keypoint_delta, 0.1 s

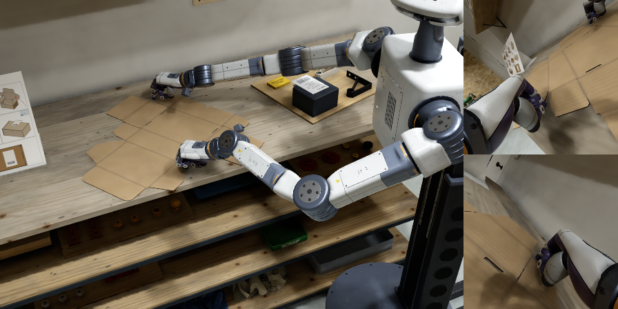R -317 1113 1812, -51 85 16, -80 -53 27, 0, tips 21 44 80, 17 52 126, 7 43 74, -10 40 66, -22 38 60. L -177 1110 1396, -36 92 14, 85 38 -37, 0, tips 21 -44 80, 17 -46 124, 6 -43 74, -10 -40 66, -22 -39 60. Base. Camera 1121, -2 61 79, 100 3 0

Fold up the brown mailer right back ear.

R504501497501501500501501500t500500500i500498500m500500500r500500500l500500500 L492503510502500499502500500t500500500i500501500m500500500r500500499l500500500 B500500500
